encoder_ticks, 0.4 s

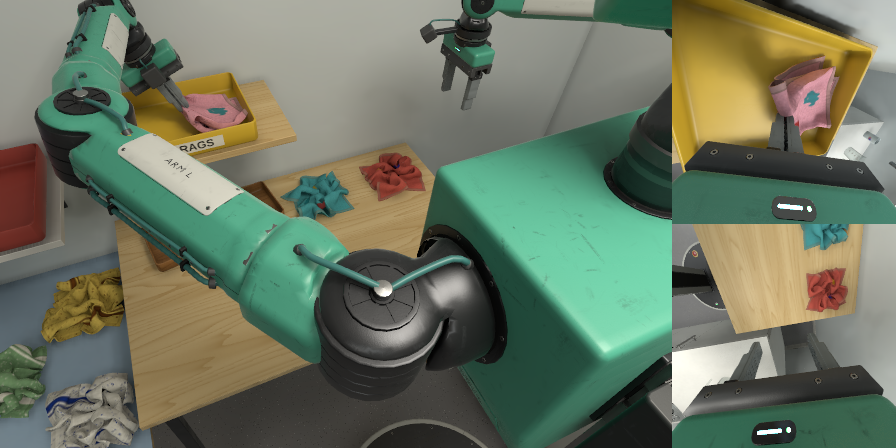R joints 100 44 -97 103 96 -88 -32, 587 -211 399, 1 0 -100, 100 0 1, 68. L joints 96 34 -100 44 120 -85 8, 785 344 394, 0 -37 -93, 1 -93 37, 2. Torso joints 904. Base. Camera -93 360 921, 62 -26 -74, -39 -92 1
3190,2552,946,3220,3145,1043,1683,68,3140,2439,906,2547,3412,1076,2141,2,904,0,0,2048

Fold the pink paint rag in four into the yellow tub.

3190,2552,946,3220,3145,1043,1684,68,3108,2450,933,2503,3431,1069,2084,0,904,0,0,2048
